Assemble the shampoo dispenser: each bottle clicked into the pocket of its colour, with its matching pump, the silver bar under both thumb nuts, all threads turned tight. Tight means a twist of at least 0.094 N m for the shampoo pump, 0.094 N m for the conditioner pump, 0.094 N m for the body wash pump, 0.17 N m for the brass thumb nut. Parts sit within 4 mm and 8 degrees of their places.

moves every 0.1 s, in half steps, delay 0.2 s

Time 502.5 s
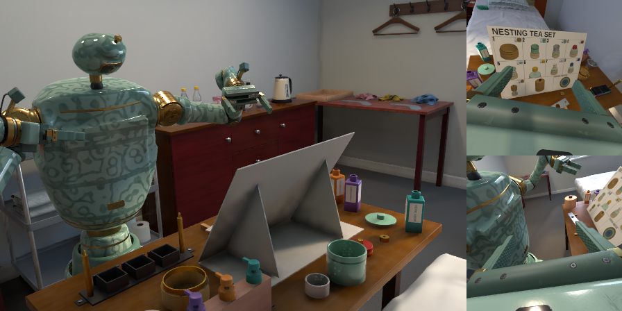C514 R395547504561524576578497438110e332596483 L513548560532541414406501465110e496566667

hold
R499496492
R500492478
R500484453
R500476427 L498498502
R501470409
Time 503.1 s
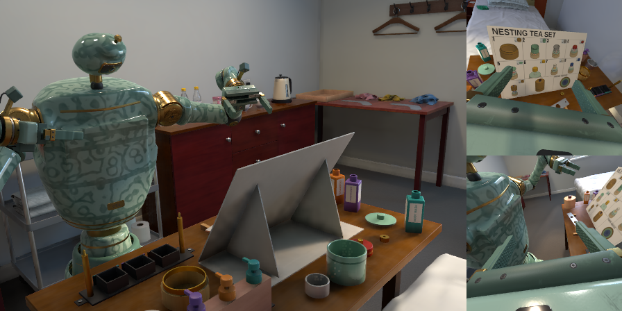C514 R395546500561524576579497438110e331595482 L513548560532541414406501465110e496566667

R500466399
R500464399e503424466
R503464397e509420469
R501468407e510420473
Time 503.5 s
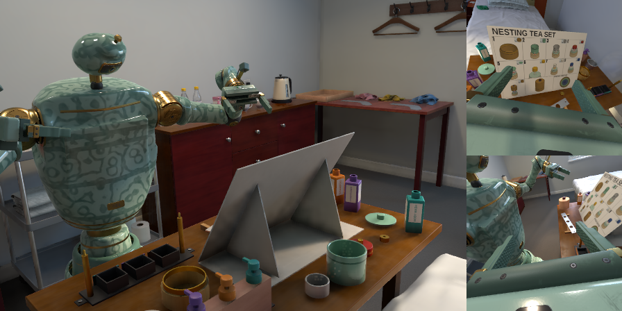C514 R395540480560524576579497439110e329582475 L512548560532541414406501465110e496566667

R501474421
R501480441
R500486462
R501492480
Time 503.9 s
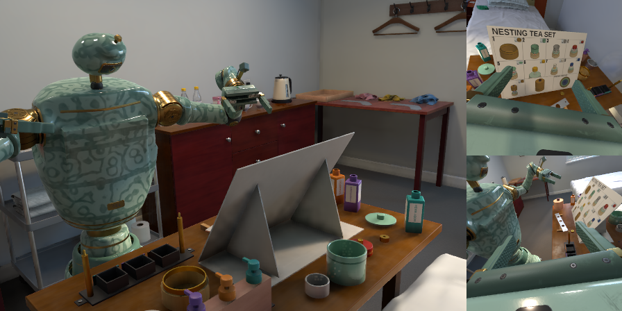C514 R396533461560524576579498439110e331565469 L512548560532541414406501465110e496566667

hold
hold
hold
hold
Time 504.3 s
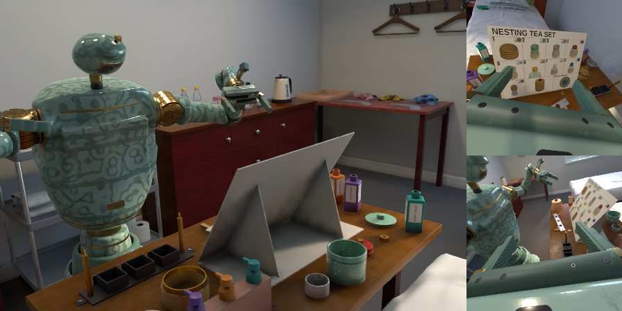C514 R396532457561524576578497438110e333559468 L512548560532541414406501465110e496566667

hold
B501503501
B502509502
B503515504
B505520506
L502500502 B506525507
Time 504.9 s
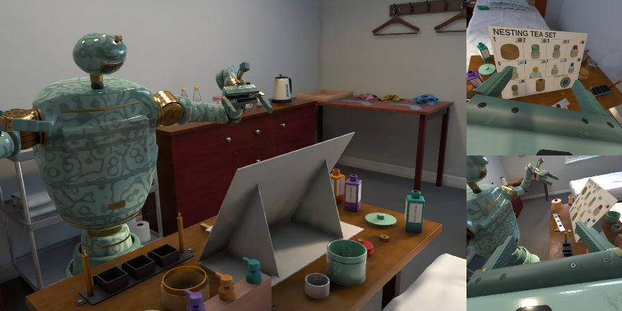C514 R398532457561524576579497438110e334559468 L514548560532541415406501465110e497566668

B507531508
B508536510
B510541512
B511546513
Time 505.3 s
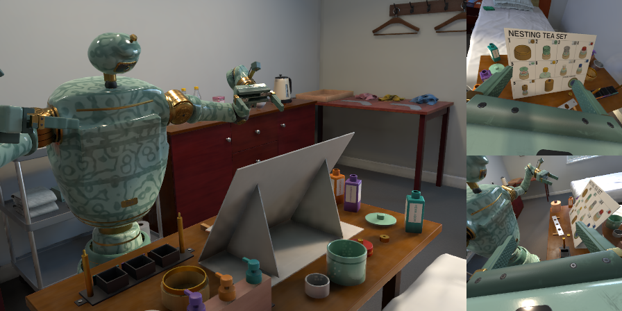C514 R411532462559524577580497440110e347559472 L525548568534541415407501463110e506566675

B511550514
B512554515
B513558516
B514561517
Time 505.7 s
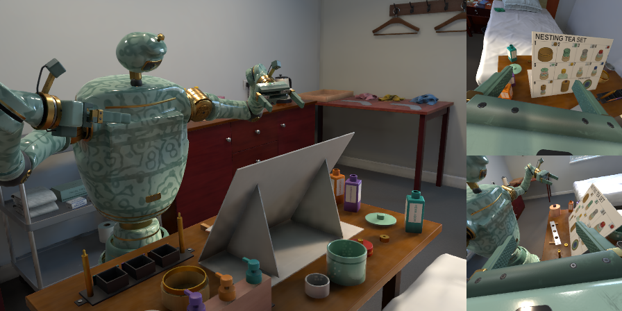C514 R435532472556524579582497443110e371559479 L544548582537541417409501460110e521566688

B515565518
B515566518
B515568518
B515570519
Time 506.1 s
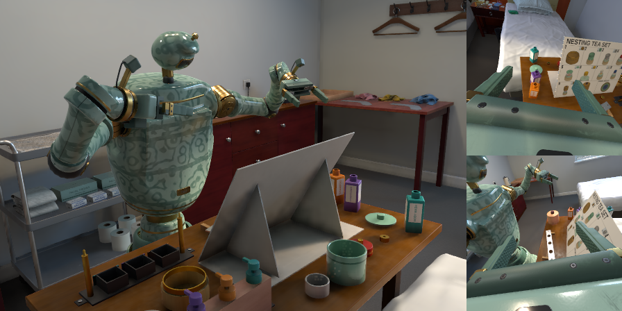C514 R466532487552524582585497447110e402559490 L570548602541541419411501455110e542566707

B516572520
B516573520
B516573520
B516572520
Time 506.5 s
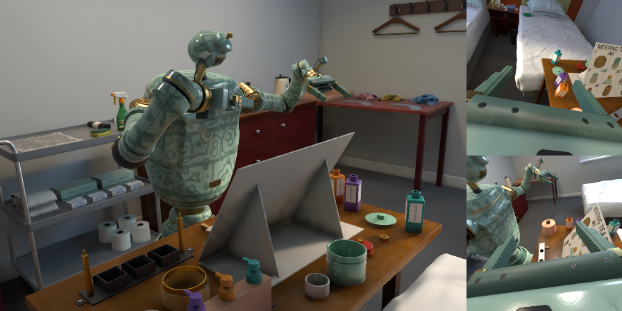C514 R501532506547524585588497452110e436559505 L598548626546541421413501450110e563566729

B516570520
B516569519
B515567518
B515566518
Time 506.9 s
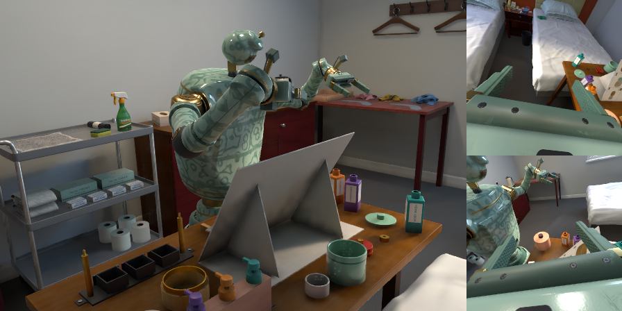C514 R536532527542524588591497458110e471559523 L625548654551541424417501445110e584566754

B514564518
B513561517
R496500499 B513557516
B512552515
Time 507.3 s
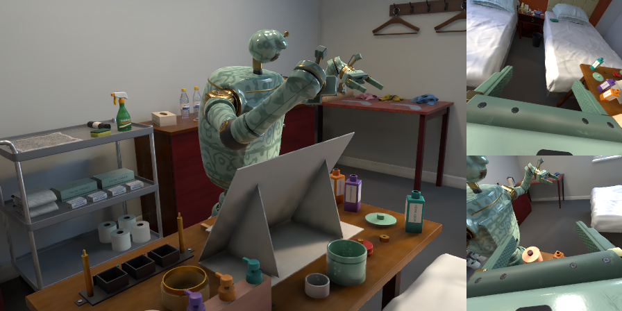C514 R566532549537524590593497463110e502559541 L649548680555541427420501440110e603566778

B511549513
B510544512
B509540511
B508535510
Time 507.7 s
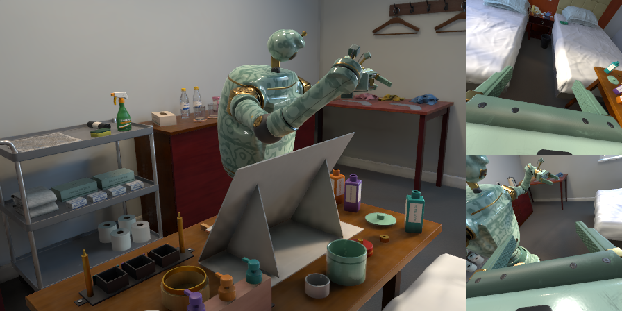C514 R588532565533524591594497467110e527559557 L665548700558541429422501437110e616566798

B507530508
B506524507
B505519505
B503513503
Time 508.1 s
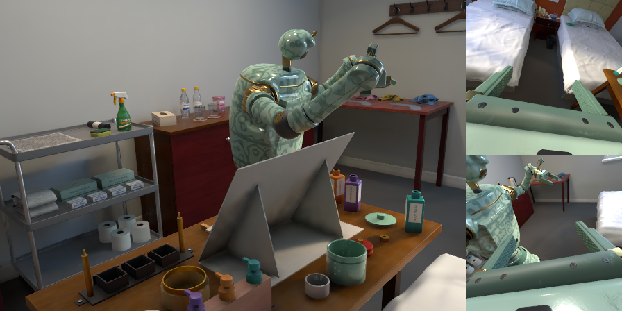C514 R606532580530524592595497470110e542559568 L678548718560541431424501434110e625566811

B501507502
hold
hold
hold
